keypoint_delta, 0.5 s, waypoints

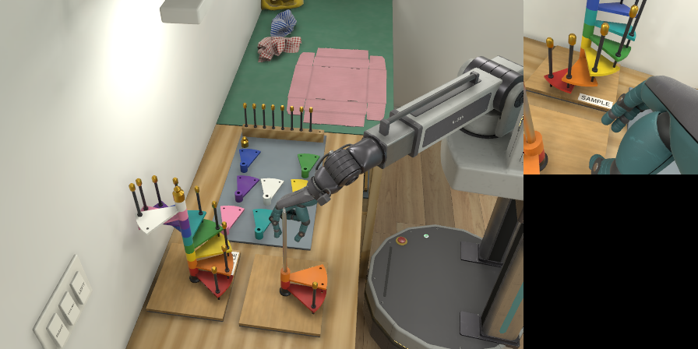R 25 1009 893, -11 93 -34, -93 2 37, 37, tips 15 22 122, 23 73 123, 7 73 123, -8 31 78, -18 32 70. Base. Camera 1966, -3 67 74, 100 4 0

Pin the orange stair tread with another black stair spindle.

R523464670470508513497508565t500499500i500500500m500500500r500500500l500500501 B500500500
